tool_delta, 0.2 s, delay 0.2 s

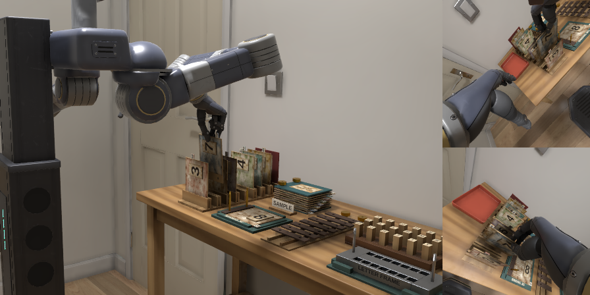R -32 234 1476, 1 100 0, 77 0 64, 0, tips 15 43 122, 24 55 125, 6 55 126, -10 35 65, -21 41 52. L -267 185 1587, -10 99 -7, -92 -12 -37, 96, tips 15 12 123, 21 -106 124, 4 -106 125, -13 -107 122, -28 -104 102. Base. Camera 443, 0 18 98, 100 -2 0

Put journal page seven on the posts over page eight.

R399500488505505505500t504525488i497486494m499485492r500500500l500500500 L501499500500500500500 B500500500
